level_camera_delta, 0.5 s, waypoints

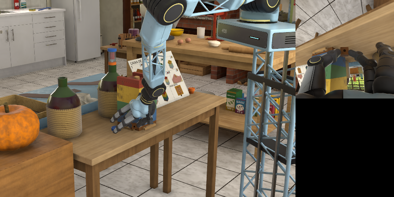R -57 686 1912, -31 81 50, -91 -9 -41, 19, tips 0 -23 175, 30 99 174, 0 19 177, -30 98 175. Base. Camera 752, 0 28 96, 100 -1 0

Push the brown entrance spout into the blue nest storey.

R590499544499458500485t500527488i500495502m500462480r500497502 B500500500
